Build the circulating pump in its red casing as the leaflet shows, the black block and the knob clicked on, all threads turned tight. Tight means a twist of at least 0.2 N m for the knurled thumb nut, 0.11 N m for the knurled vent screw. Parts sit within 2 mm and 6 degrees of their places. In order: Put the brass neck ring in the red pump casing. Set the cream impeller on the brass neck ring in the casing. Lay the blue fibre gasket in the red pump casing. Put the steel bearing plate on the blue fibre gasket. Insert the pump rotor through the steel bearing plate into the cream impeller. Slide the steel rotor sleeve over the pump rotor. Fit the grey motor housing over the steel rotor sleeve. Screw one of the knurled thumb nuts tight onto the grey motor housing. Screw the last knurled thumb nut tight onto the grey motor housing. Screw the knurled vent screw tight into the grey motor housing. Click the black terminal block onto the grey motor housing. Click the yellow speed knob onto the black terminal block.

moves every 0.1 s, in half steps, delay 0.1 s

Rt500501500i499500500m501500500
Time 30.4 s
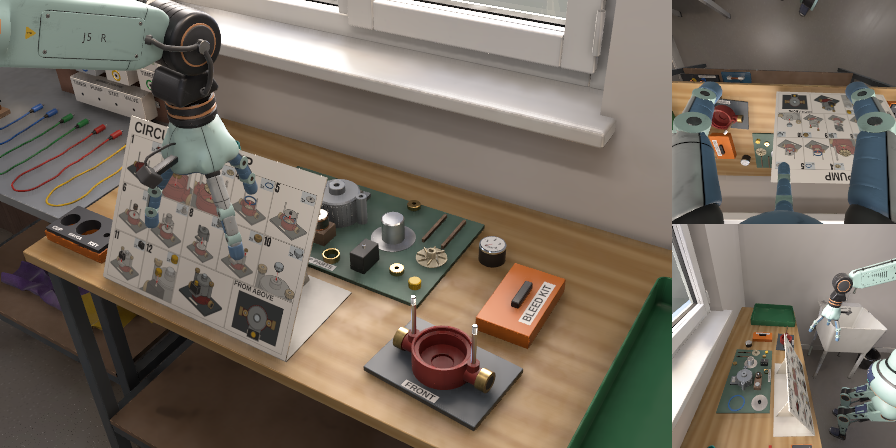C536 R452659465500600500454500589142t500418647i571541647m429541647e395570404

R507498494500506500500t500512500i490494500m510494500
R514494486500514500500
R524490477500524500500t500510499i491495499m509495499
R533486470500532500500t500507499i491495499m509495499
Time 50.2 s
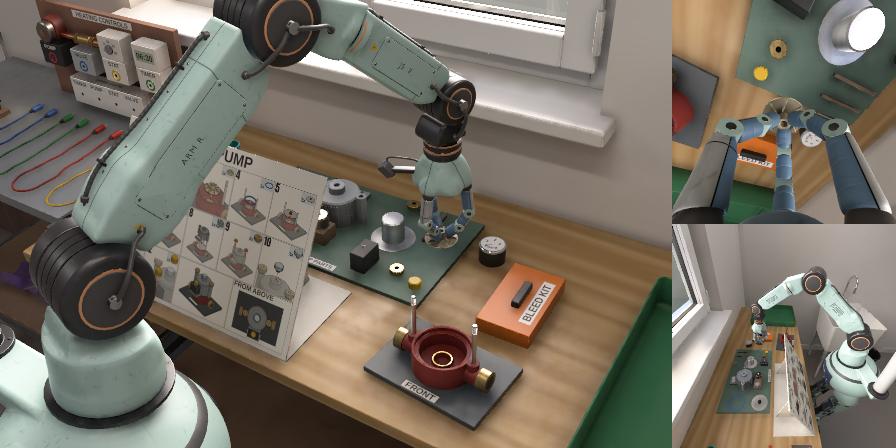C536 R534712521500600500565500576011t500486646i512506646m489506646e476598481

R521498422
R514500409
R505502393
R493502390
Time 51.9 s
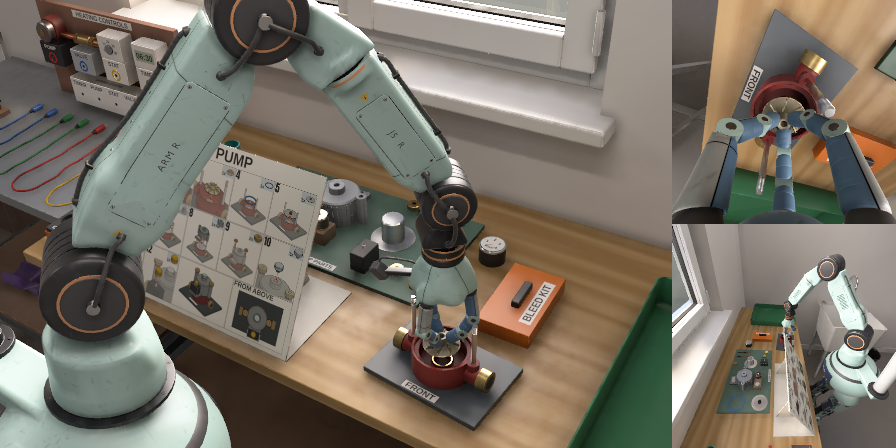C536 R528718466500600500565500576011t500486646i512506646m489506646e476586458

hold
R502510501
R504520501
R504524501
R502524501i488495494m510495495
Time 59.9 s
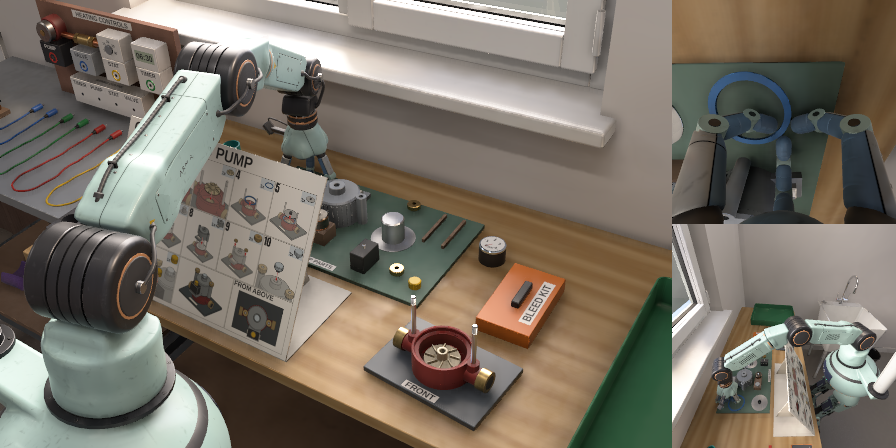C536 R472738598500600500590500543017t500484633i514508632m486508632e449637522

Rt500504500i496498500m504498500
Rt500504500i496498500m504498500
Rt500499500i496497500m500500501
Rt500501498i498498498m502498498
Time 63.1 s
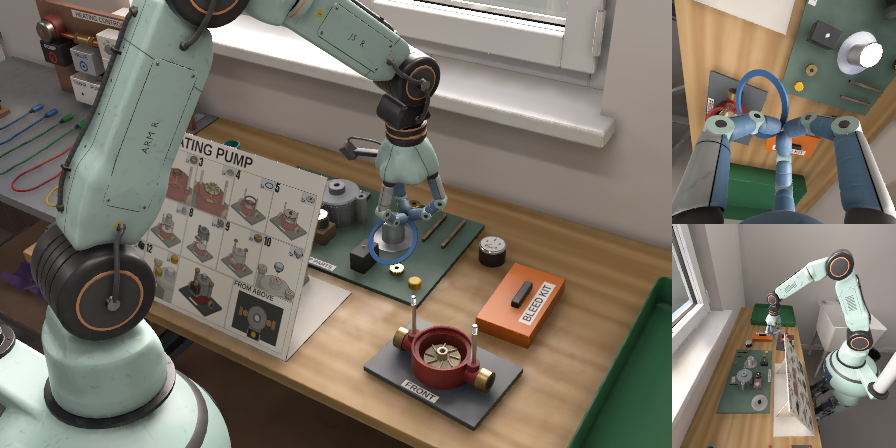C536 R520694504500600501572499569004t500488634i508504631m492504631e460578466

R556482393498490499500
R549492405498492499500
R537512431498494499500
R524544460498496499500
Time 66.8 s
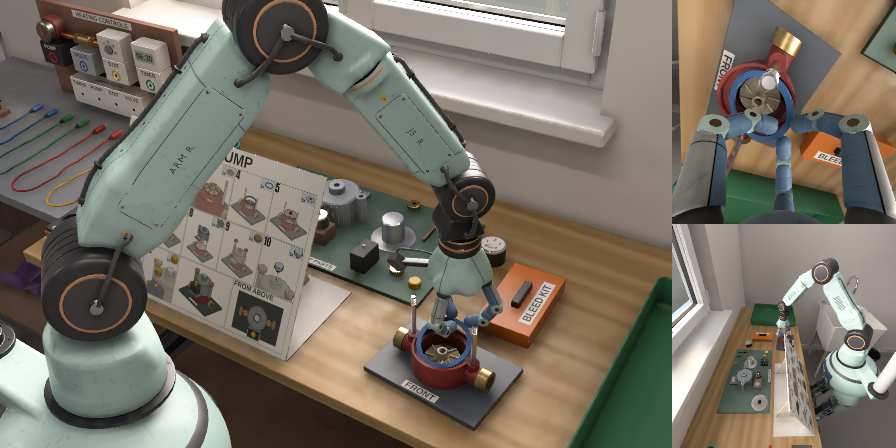C536 R535720474500600500565500576018t500484633i515507633m484508633e479589461

R500462500i499501500m502501500
R502480501
hold
R500500500
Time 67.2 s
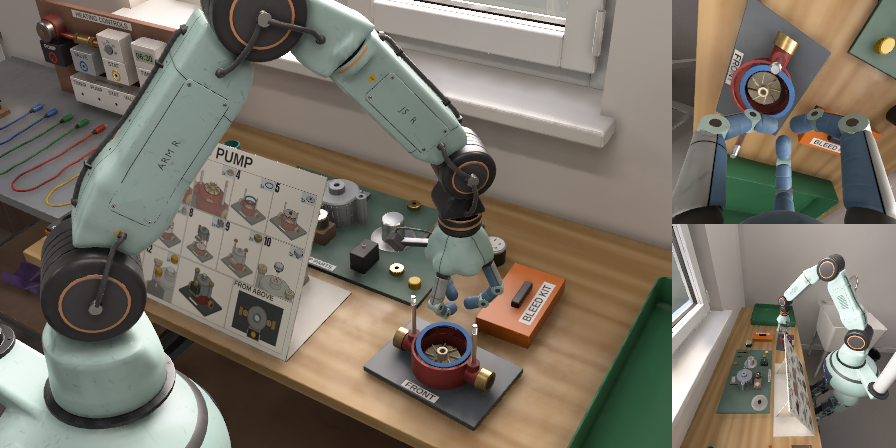C536 R535711474500600500565500576016t500484633i514508633m486508633e475585459

hold
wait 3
R496508500500490500500
R493518502500478500500
R490524503500470500500
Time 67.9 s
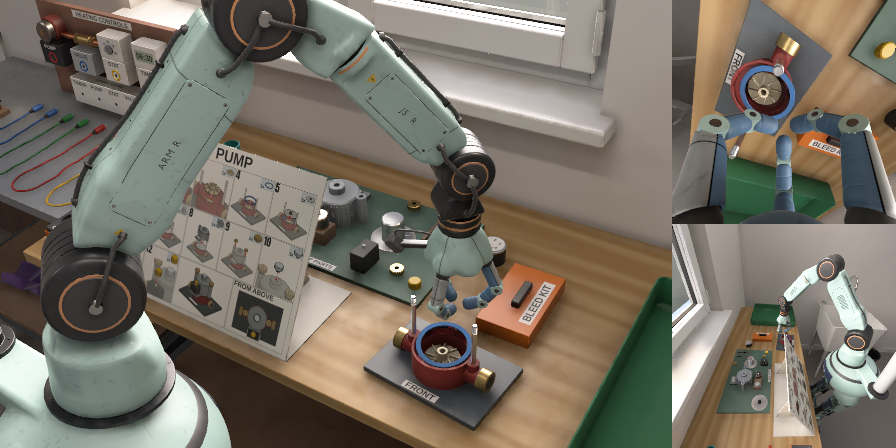C536 R534712474500600500563500578016t500484633i514508633m486508633e475586459

R490528503500466500500
R489528502500466500500
R490528503500472500500
R493528502500482500500
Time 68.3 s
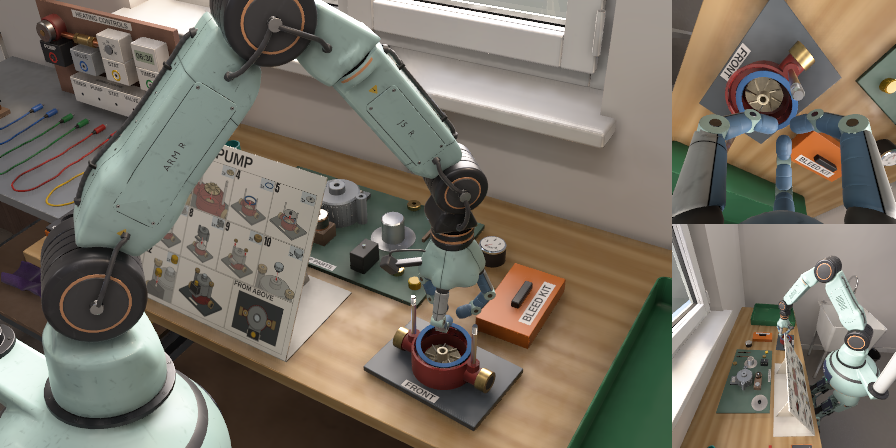C536 R532719474500600500540500592016t500484633i514508633m486508633e477588461

R497526501
R500520500
R502514501
R501510503
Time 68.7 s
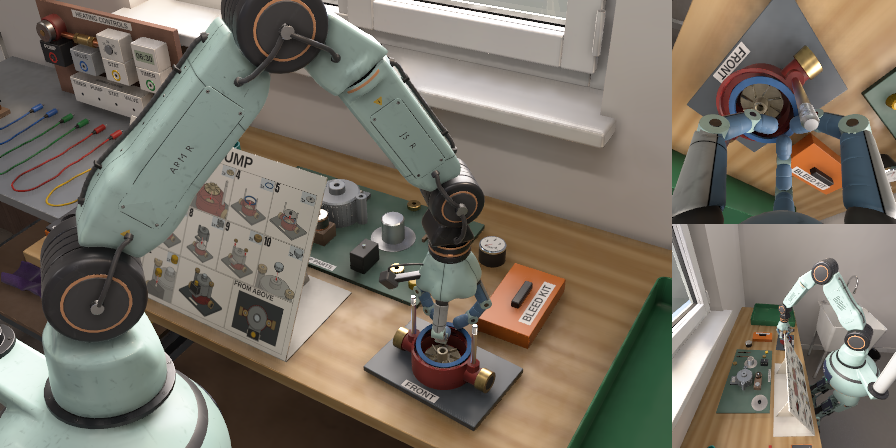C536 R531724474500600500535500594016t500484633i514508633m486508633e480590462

R499510502
R500506500
hold
hold
R500502500
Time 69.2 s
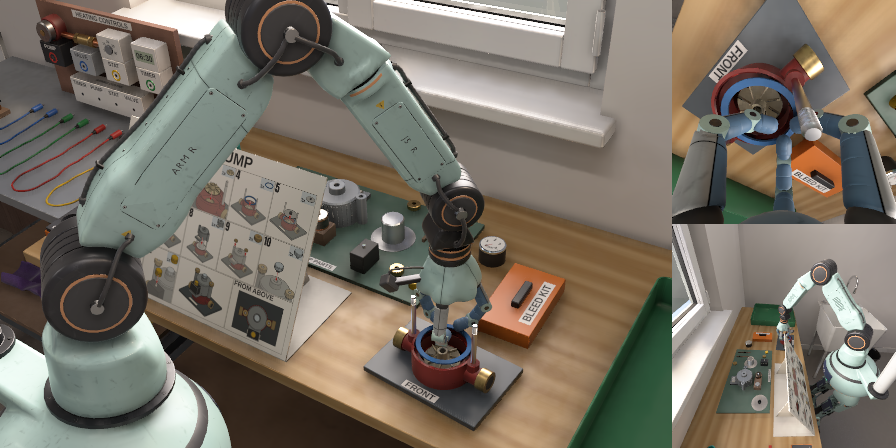C536 R531725475500600500535500594016t500484633i514508632m486508632e481591462

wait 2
R499502497i499501500
R498502495
R498502495m499501500
R498502495
R500502496
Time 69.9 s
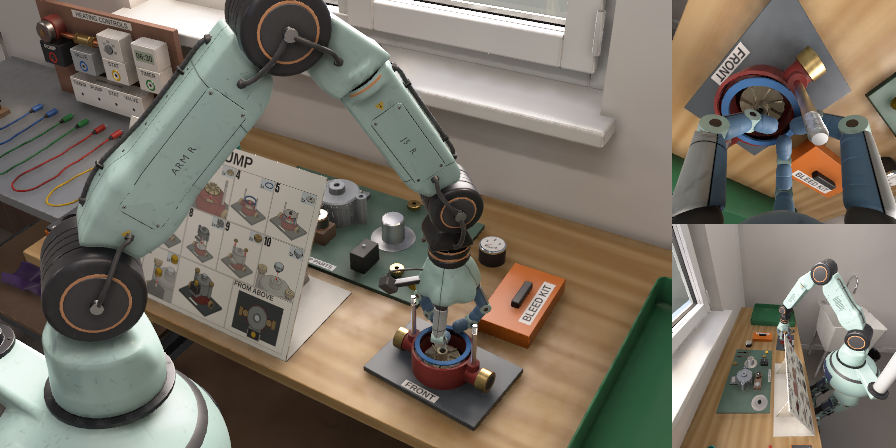C536 R531725474500600500535500594016t500484633i513509632m486508632e480591462

R500502496i501499501
R500502496
R499500497m500500501
hold
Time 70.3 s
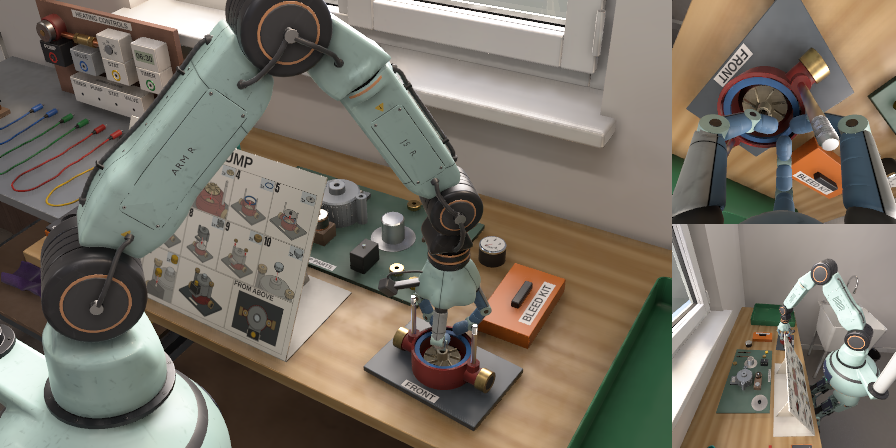C536 R531726473500600500535500594017t500484633i514508633m486509632e481591462

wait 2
R500498500
R500492500
R500476500
R500462500
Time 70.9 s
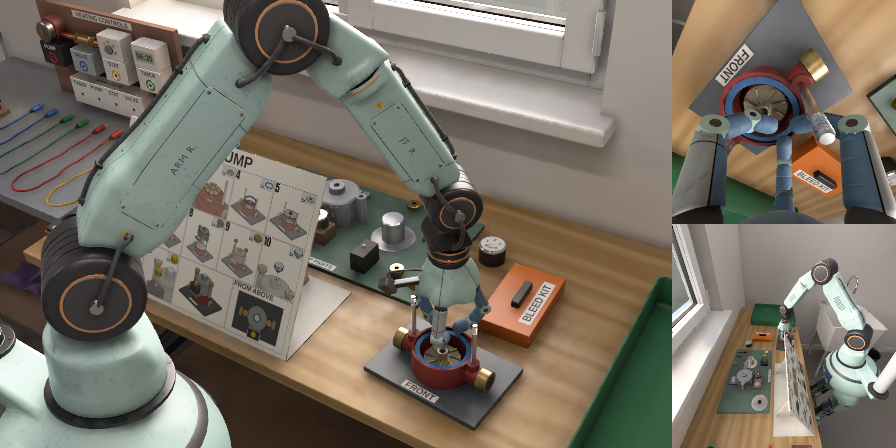C536 R531724473500600500535500594017t500484633i514508633m486508633e480591461

R498454499
R498452499
R500462500
R500474500
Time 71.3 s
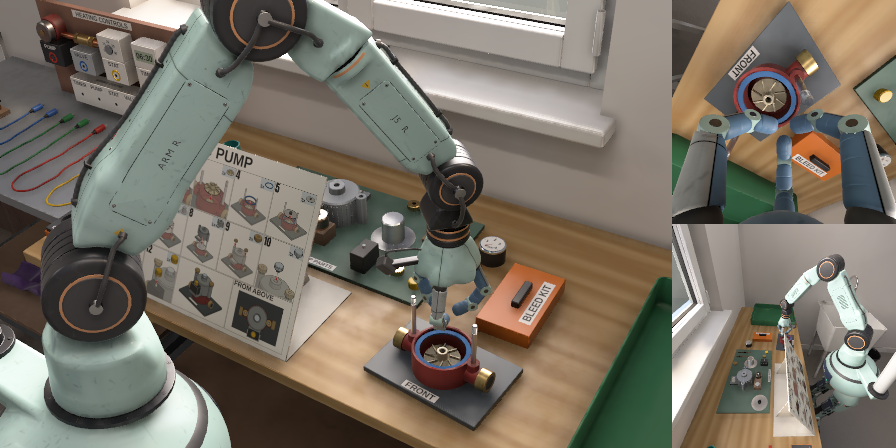C536 R530714473500600500535500594017t500484633i514508633m486508633e475586460

R500486500
hold
hold
hold
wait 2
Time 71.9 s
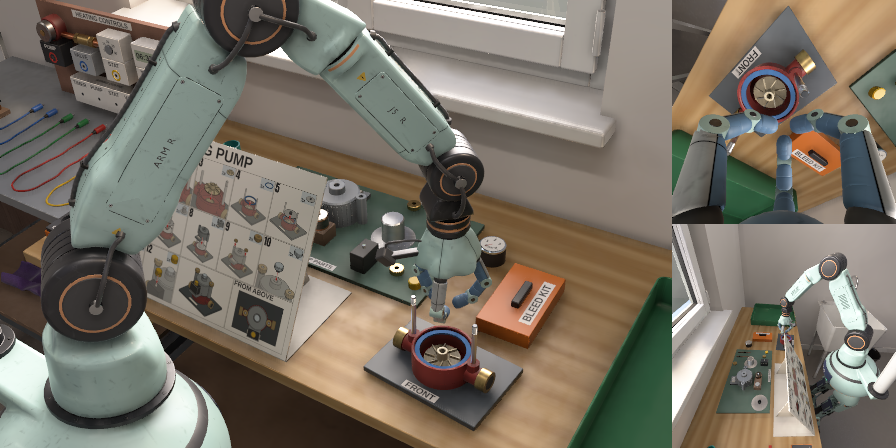C536 R530712473500600500535500594017t500484633i514508633m486508633e473584459

hold
Rt500498502i502501502m498501502
Rt500484511i514508511m486508511
Rt500463516i535520516m465520516
Rt500445512i545526512m455526512
Rt500455504i541524504m460523504
Rt500469497i528516497m473516497
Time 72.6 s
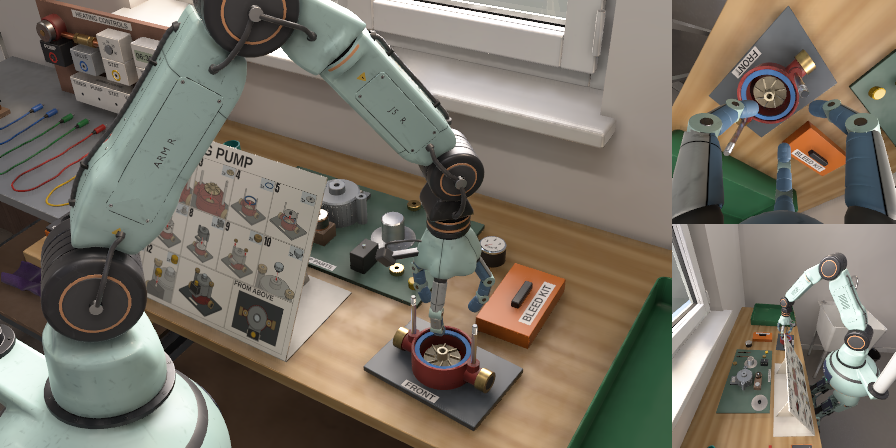C536 R530712473500600500535500594085t500449649i543525649m456525649e473584459

Ri514508497m486508497
hold
hold
R501472503t500513501i490494500m510494500
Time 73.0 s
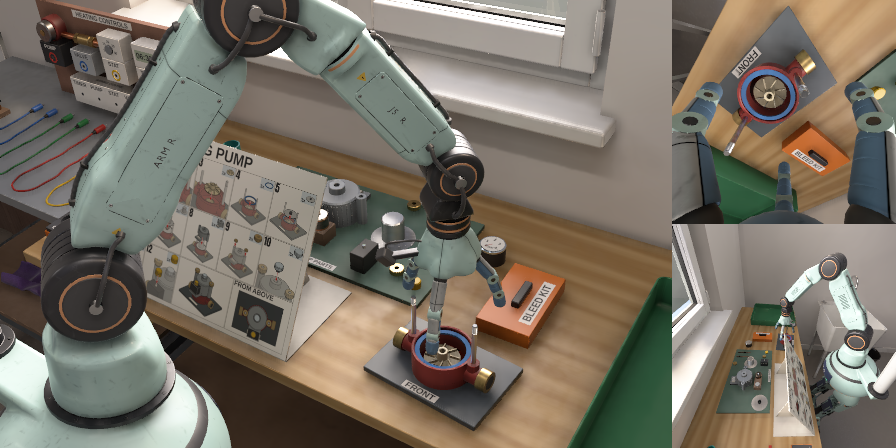C536 R530712473500600500535500594142t500418646i571541647m430541647e473584459

R502446511t500515501
R502450533t500512500i491495499m509495499
R503470559500502500500t500506499i492496499m508495499
R506488590500504500500t500504499i491495499m509495499
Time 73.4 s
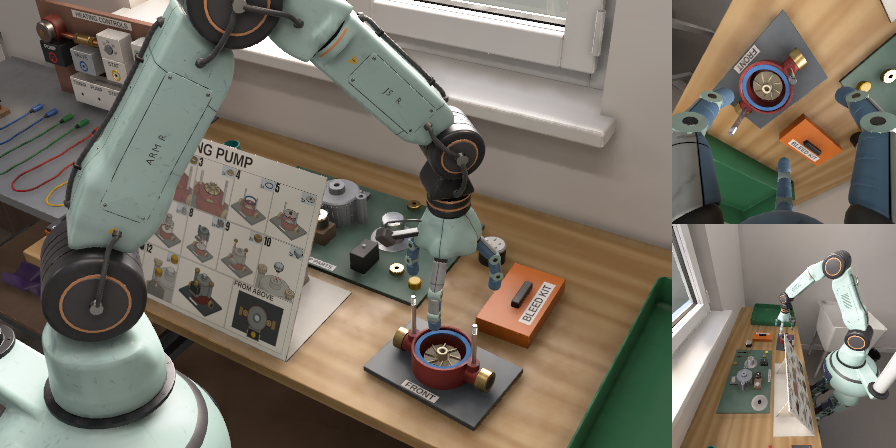C536 R531703476500600500535500594123t500432647i561535647m440535647e468581459

R506500612500506500500t500504500i490494500m510494500
R503508621500506500500t500506500i490494500m510494500
R496508623502506501500t500507500i489494500m511494500
R478508618502506501500t500508500i490494500m510494500
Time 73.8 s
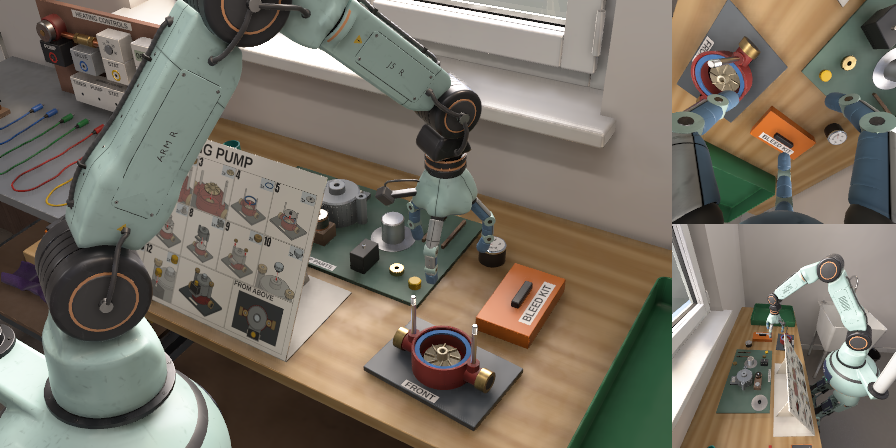C536 R532703499500600499539501592102t500437647i550529647m450529647e470585468

R456510614502508501500t500508500i490494500m510494500
R436510606503508499500t500508500i490494500m510494500
R421510594503508499500t500508500i490494500m510494500
R411508581500508500500t500508500i490494500m510494500
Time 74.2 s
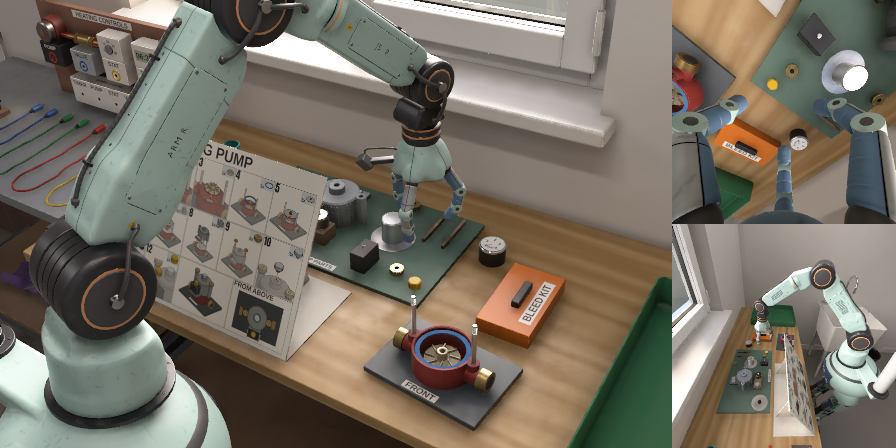C536 R523705524500600500544500590077t500447647i538522647m462522647e467590480

R402508576500506500500t500512500i489494500m510494500
R399510568502506501500t500512500i489494500m510494500
R394510564502508501500t500512500i491495500m509495500
R393508560502508501500t500512500i495497500m504497500
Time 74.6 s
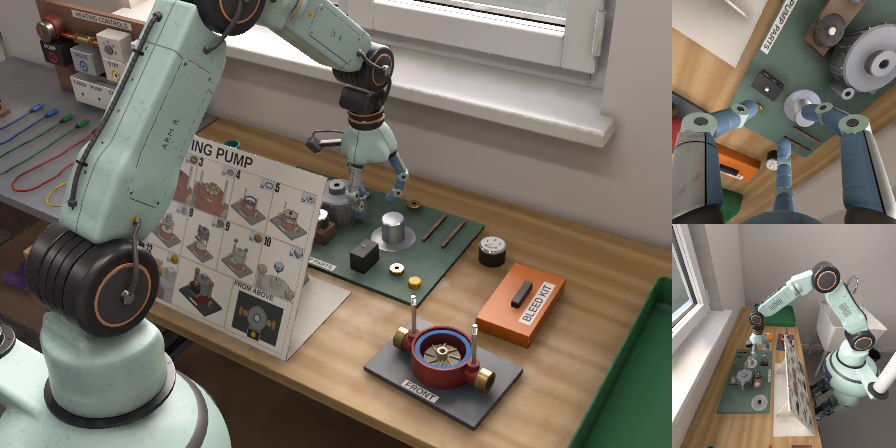C536 R501707541501600499549500587050t500460647i526515647m474515647e458589487

R389510554501506503500t500512500i497498500m503498500
R390510552501506503500t500502499i496498499m503498499
R389508554499508502500t500504498i492496497m509495497
R390508556499508502500t500502499i498499499m502499499
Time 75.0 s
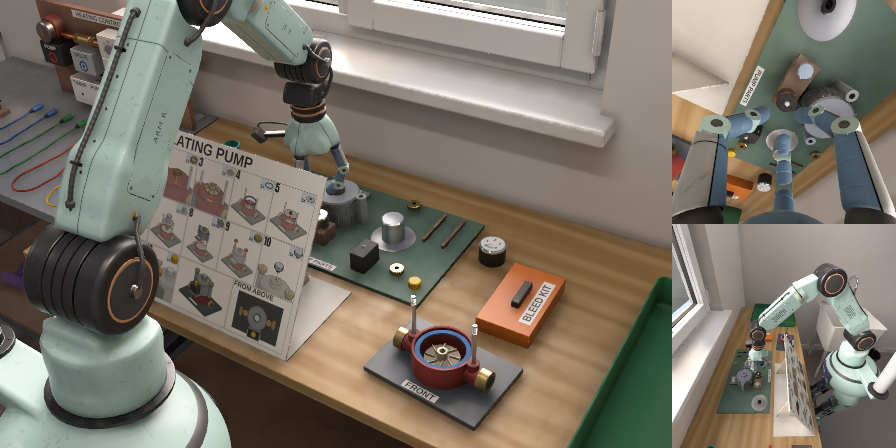C536 R477709554500600500554500584033t500473647i520511647m479512647e449589493

R394510553502506501500t500506499i496498498m504498498
R405516547502506501500t500506500i497498499m503499499
R425526538t500502502i504502502m497502502
R454548525501502503500t500499501i502501501m499501501
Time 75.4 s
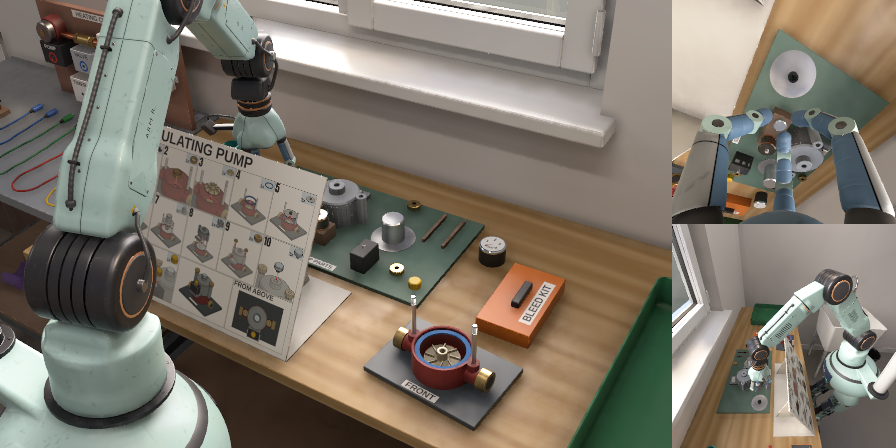C536 R453711566501600500558500581023t500477645i515509644m484509644e439592500

R479566511t500499501i505503502m495502502
R494564504500502500500
R500548500
R500522500
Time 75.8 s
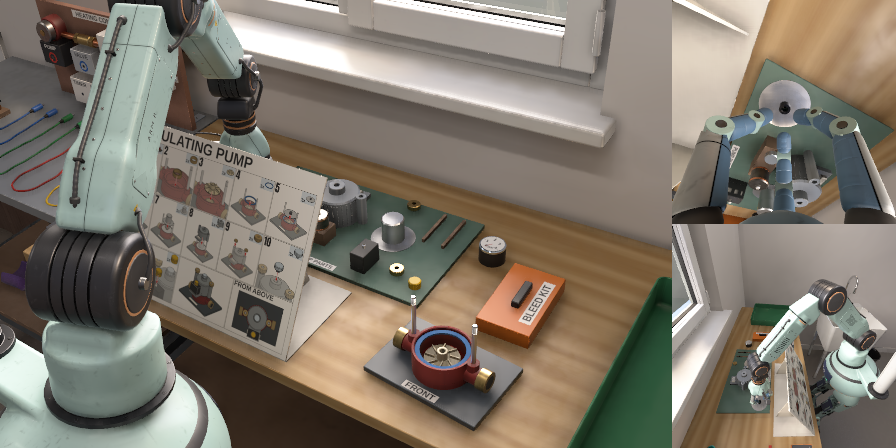C536 R447722569500600500559500580027t500477647i518511646m482510646e437599507

R500506500
hold
hold
hold
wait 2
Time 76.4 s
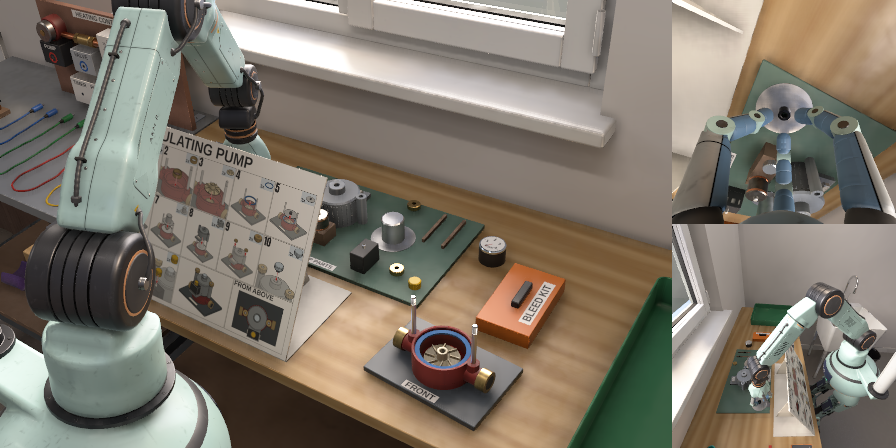C536 R447727569500600500560500580029t500477647i519511647m480511647e437601508

R503514499
R504526500
R504530500
R502528501
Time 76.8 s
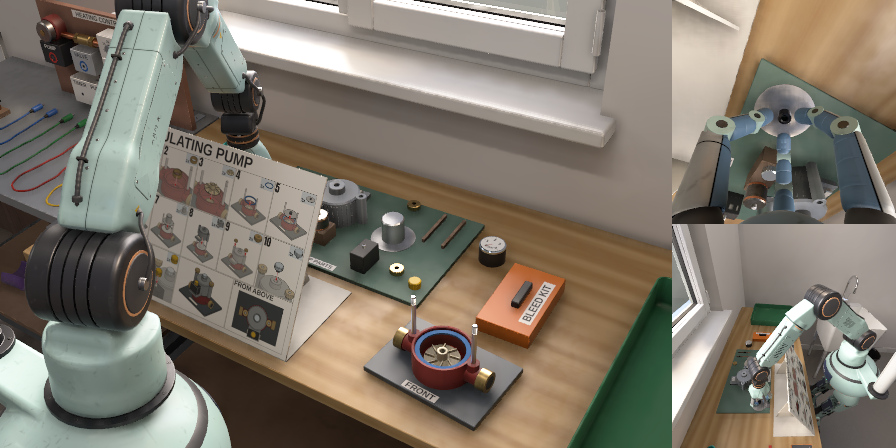C536 R447730569500600500560500580029t500477647i519511647m480511647e438603509

R500518500
hold
hold
Rt500505500i496497500m504498500
hold
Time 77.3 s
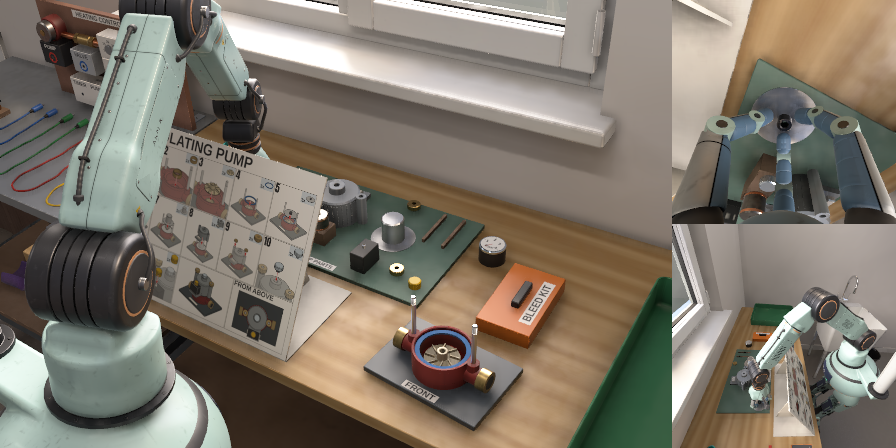C536 R447733569500600500560500580029t500477647i519511647m480511647e438605511

Rt500505500i495497500m505498500
Rt500505500i495497500m505498500
Rt500505500i495498500m505498500
Rt500505500i495497500m505497500
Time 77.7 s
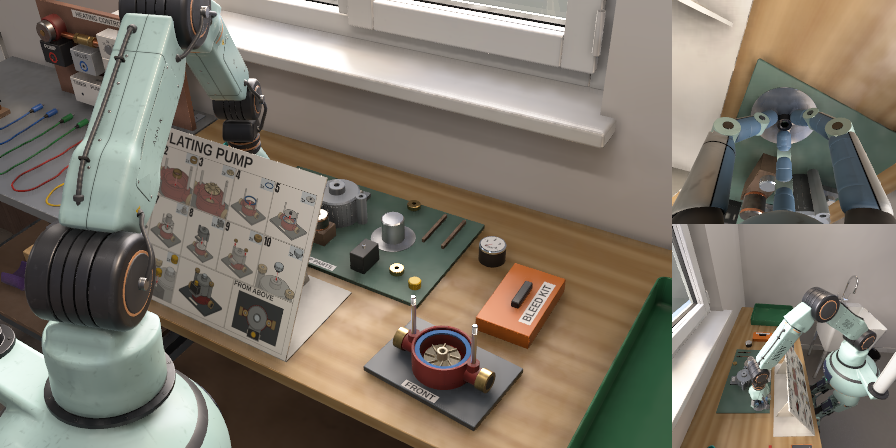C536 R447733569500600500560500580018t500483647i515508647m485509647e438605511

Rt500501499i498499499m501499499
Rt500505497i493496496m506496496
Rt500509495i488493493m512493493
Rt500511494i486492491m514492491
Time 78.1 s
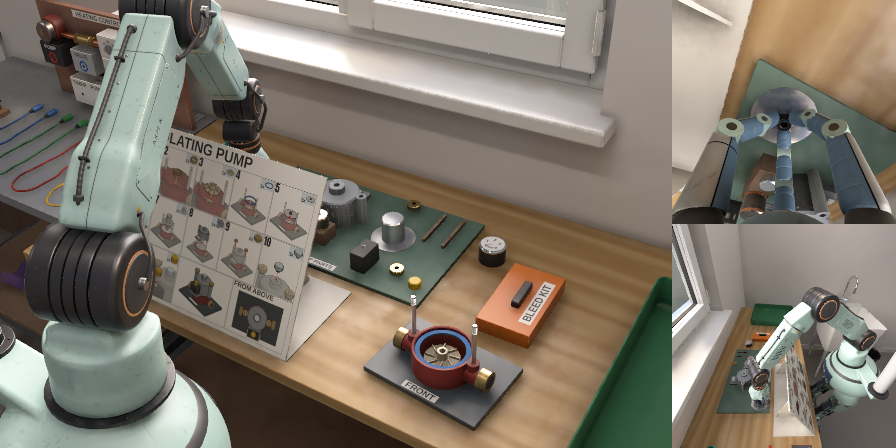C536 R447733569500600500560500580014t500485647i513507647m486508647e438605511

R501494498t500511495m514492492
R504468495i487492492
R512438490m513493493
R533420474i487493493
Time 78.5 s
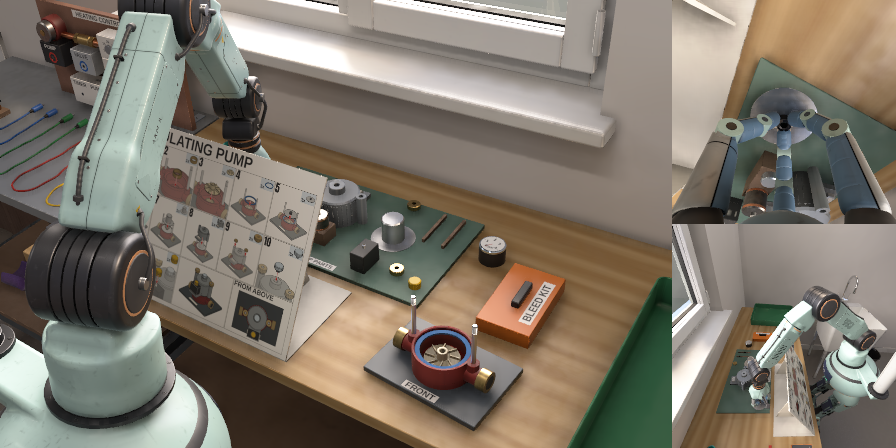C536 R448730568500600500560500580012t500486646i512507646m488507646e438603510

R558418456
R580432443
R590452432500502500500
R596462428
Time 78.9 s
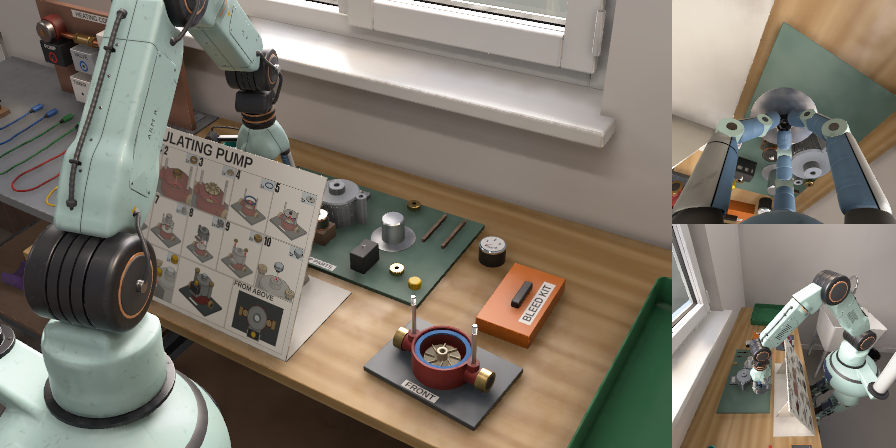C536 R460714560500600500560500580012t500486646i512507646m488508646e442591498

R596466430498502499500
R596466428
R596466428498502499500
R598466424
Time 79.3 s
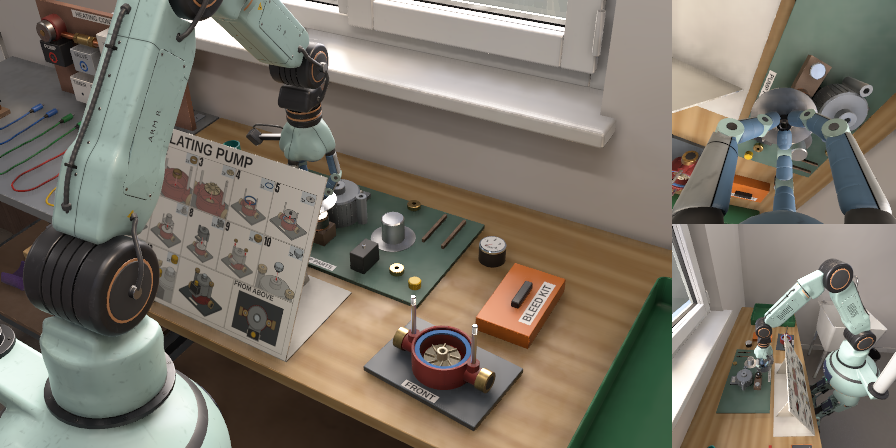C536 R478707546500600501561500579012t500486646i512507646m488508646e449584486

R593466424500502500500
R593464420
R589464419499502497500i486493492m512492493
R582466414
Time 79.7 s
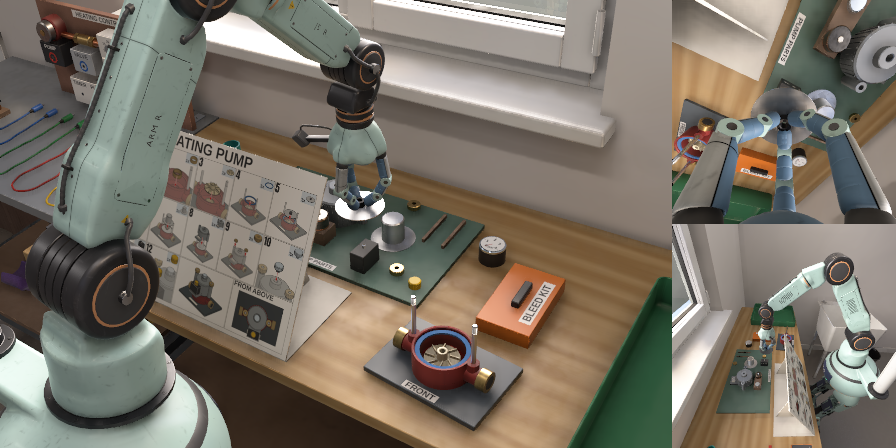C536 R502698527499600501562500578012t500486646i512507646m488508646e455581476

R576464409498502499500
R567466404
R561466397498502499500
R544468397
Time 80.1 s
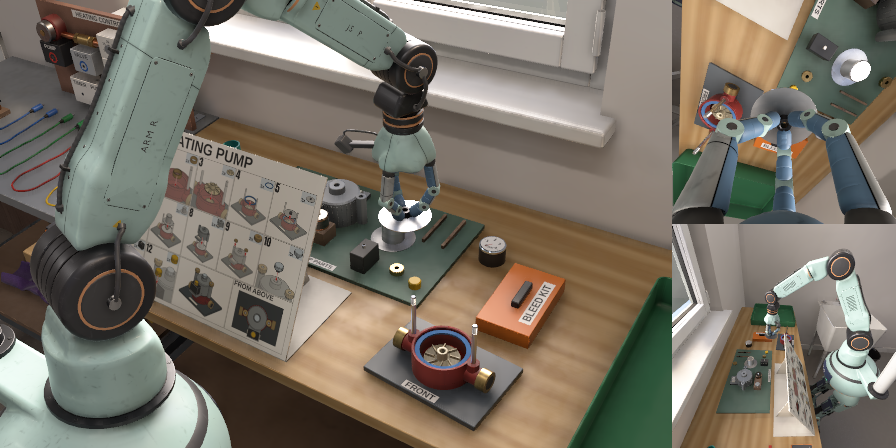C536 R519690507499600501563500578012t500486646i512507646m488507646e458578467

R527472397498502499500
R516476397
R512486395498502499500
R508512407
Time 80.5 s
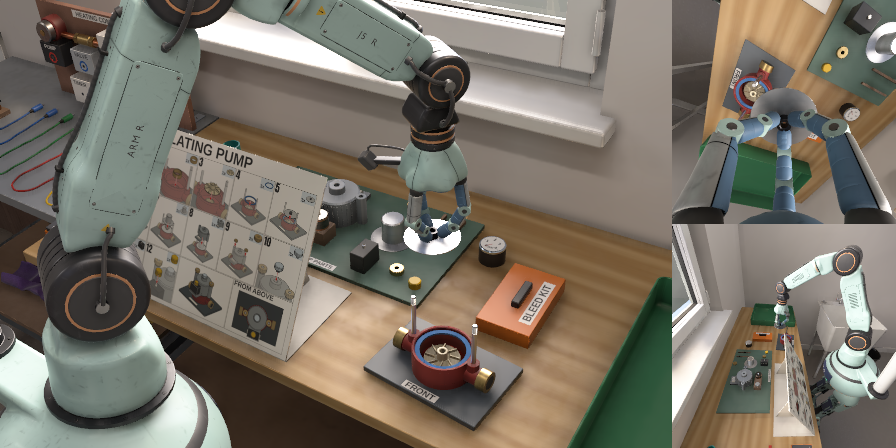C536 R526685487500600501564500577012t500486646i512507646m488507646e457574458

R507544426
R506580455
R503604480
R500606494
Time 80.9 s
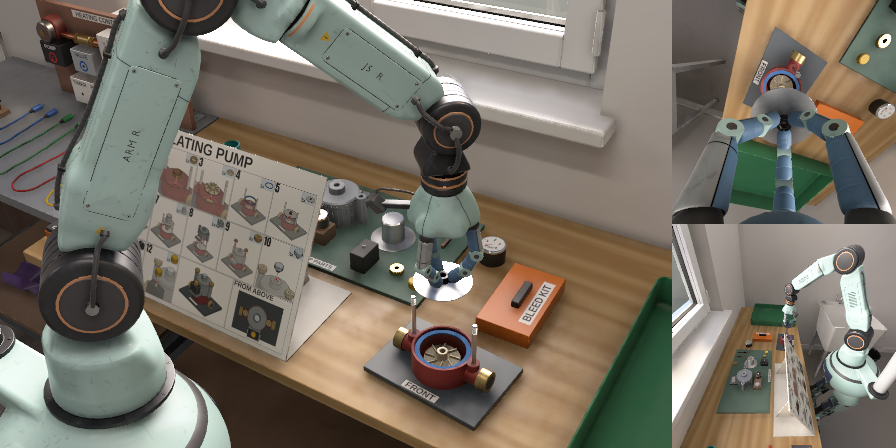C536 R528693467500600500564500576012t500486646i512507646m487507646e461575454

R501594498
R500566500501502498500
R499544502
R499520502
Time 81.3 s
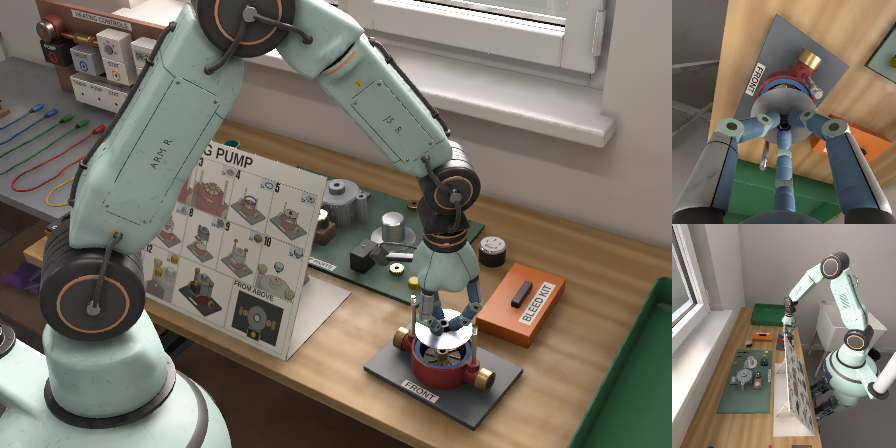C536 R529712466499600500565500576012t500486646i512507646m487507646e473583457

R500504500
hold
hold
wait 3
R500512500
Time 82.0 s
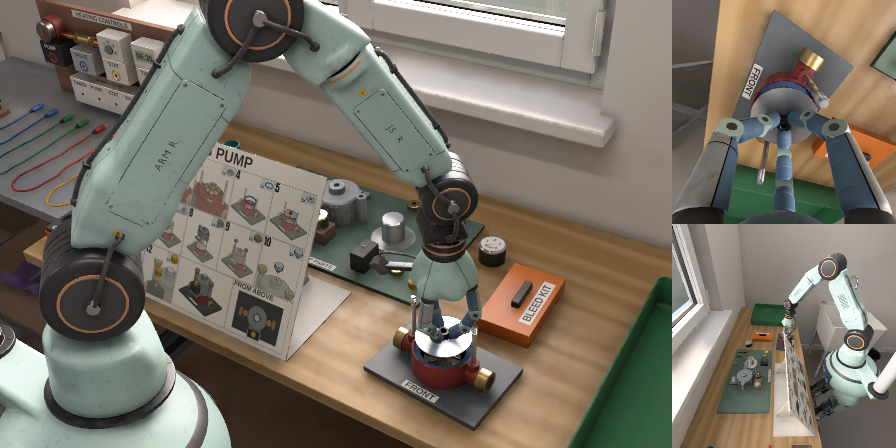C536 R529716466500600500565500576012t500486646i512507646m487507646e474584457

R500526500
R500532500
R499526502
R499516502
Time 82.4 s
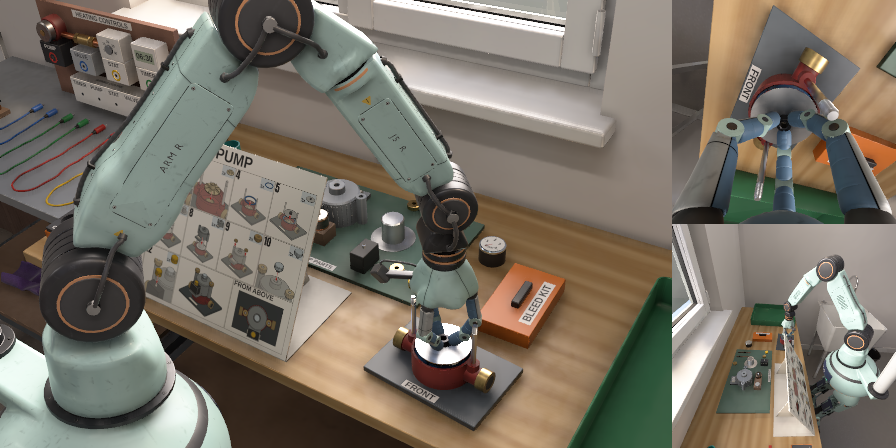C536 R529721466500600500565500576012t500486646i512507646m487507646e477587458

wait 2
Rt500505498i493496497m506496497
R500500500t500499500i500499500m501500500
R500496500t500498500i502501500m498501500
R500490500t500496500i504502500m497502500
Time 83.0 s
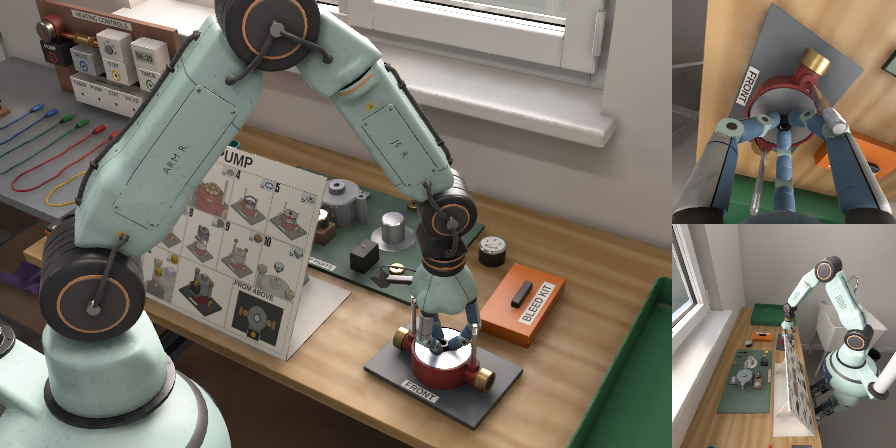C536 R528723467500600500565500576013t500486646i512507646m487508646e478588458

R500466500t500490500i509506500m491505500
R500440504t500484500i514509500m486508500
R503424525500498500500t500487500i511507500m489506500
R508424546
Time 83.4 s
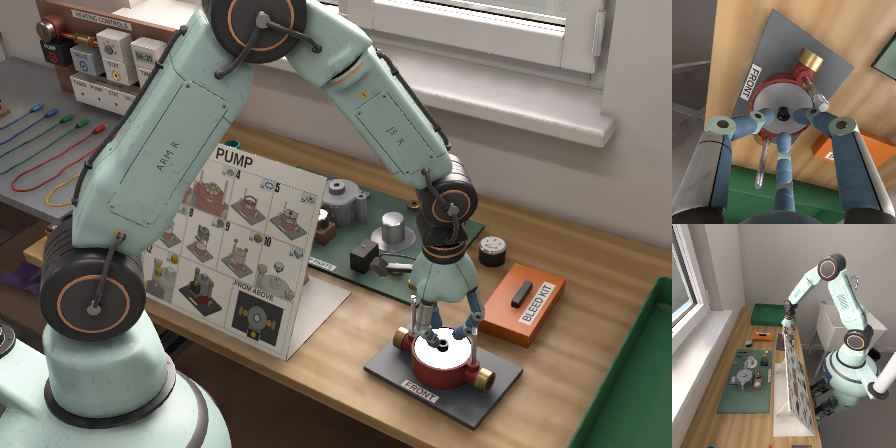C536 R529715467500600500565499576032t500475647i521512647m479512646e474584457

R513448567499498502500
R515474583
R514494587500498500500
R508504585500496500500
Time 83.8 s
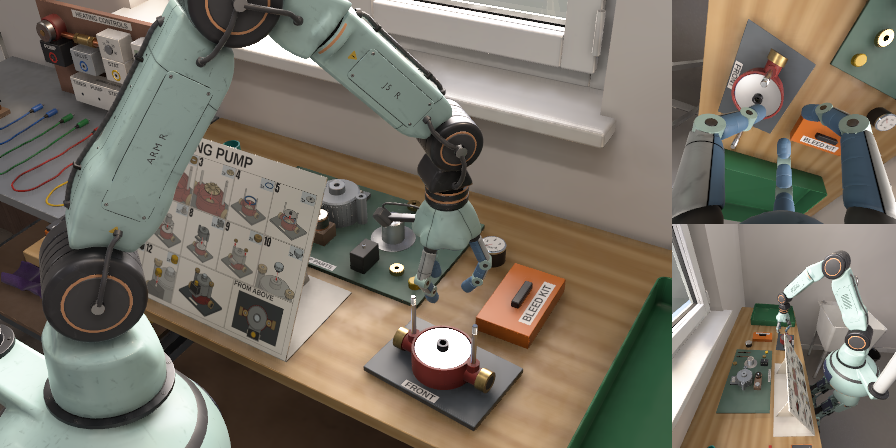C536 R530704478500600500564500577047t500468647i527516647m473516646e469582461

R491510595502496501500
R472514605502496501500
R451516610501494498500
R436516604501494498500
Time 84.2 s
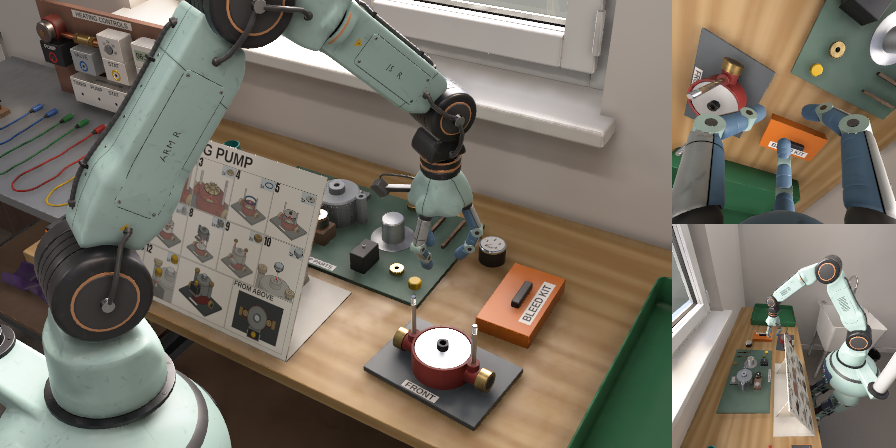C536 R529705502500600500562501579047t500468647i527516647m473516646e470586470

R426516594502496501500
R419516589502496501500
R413516587502494501500
R408516583
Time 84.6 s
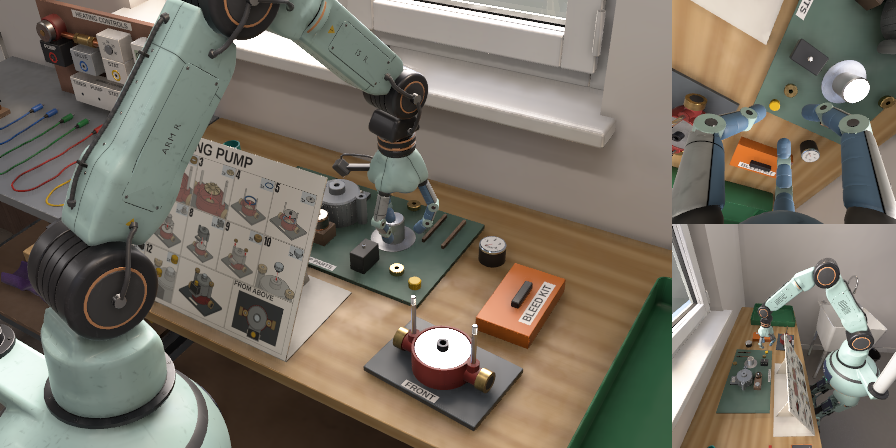C536 R513709524500600499559500581047t500468647i527516647m473516646e464588480

R407514580502496501500
R410514579502494501500
R413516576
R426516566499496502500
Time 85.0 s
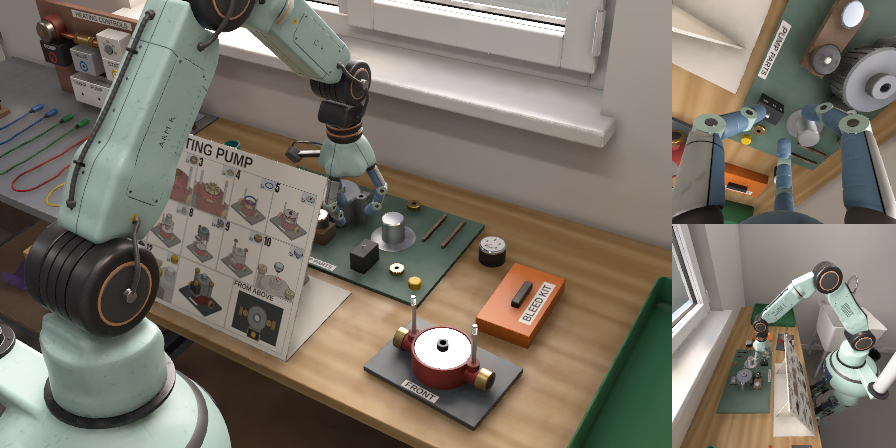C536 R492712542501600500556500583047t500468647i527516647m473516646e456589489

R445520548
R467524530502498501500
R484516513
hold
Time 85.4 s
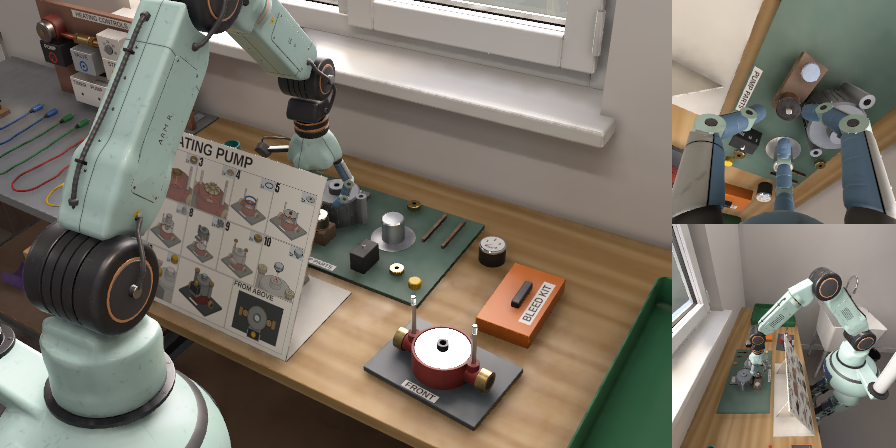C536 R481716552500600499554500584047t500468647i527516647m473516646e452593496

hold
hold
hold
hold
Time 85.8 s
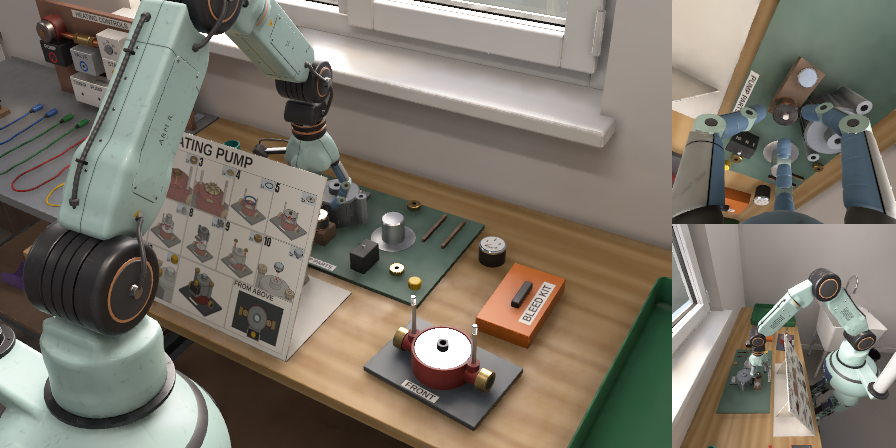C536 R479717553500600500554500584047t500468647i527516647m473516646e451593496

hold
R502516501
R503532503
R503534503
R502530501
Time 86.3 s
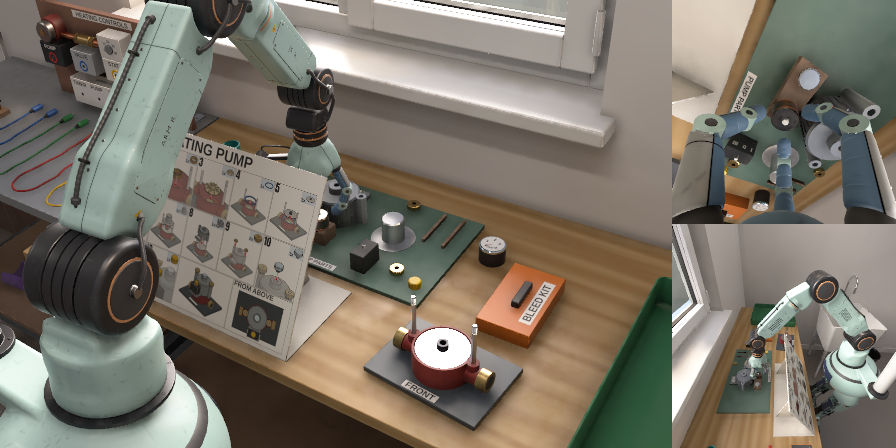C536 R479721553500600500554500584047t500468647i527516647m473516646e452595498

R500518500
hold
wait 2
Rt500505500i496497500m504498500
hold
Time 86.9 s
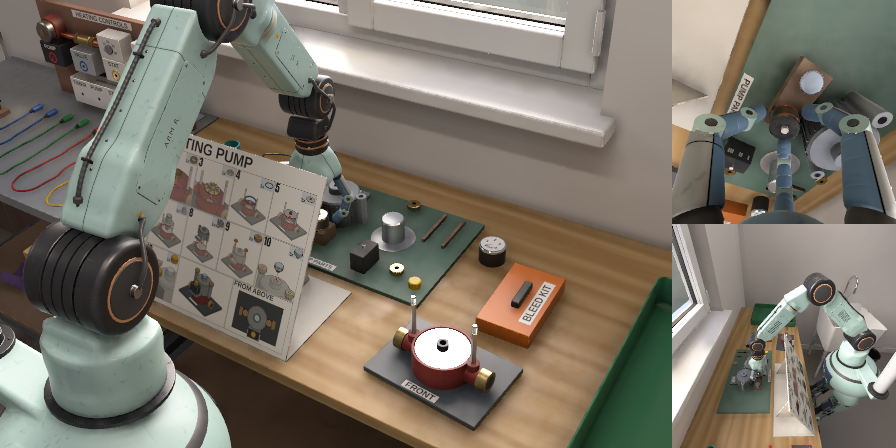C536 R480725554500600500554500584047t500468647i527516647m473516646e453598499

Rt500505500i496497500m504498500
Rt500505500i495498500m504498500
Rt500505500i495498500m504498500
Rt500505500i495498500m504498500
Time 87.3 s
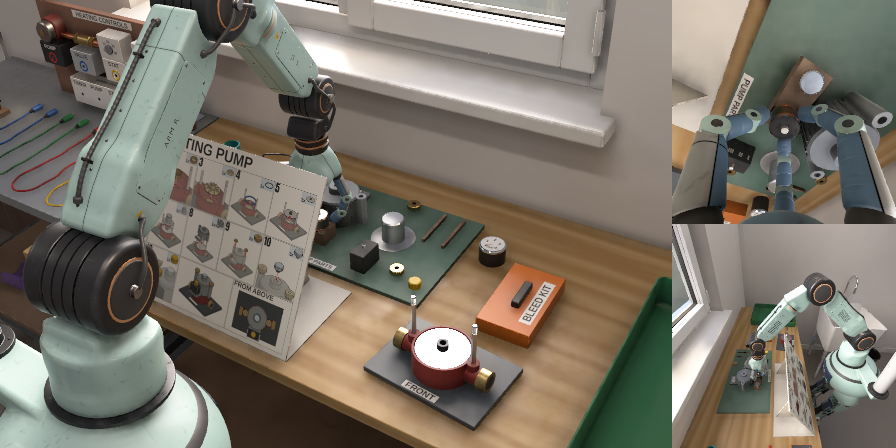C536 R480725554500600500554500584037t500474647i523513647m477513646e453598499

Rt500499500i500500499m504498500
Rt500504498i495496497m504497498
Rt500510496i487492494m511493495
Rt500513495i484491493m513492493
R500496500
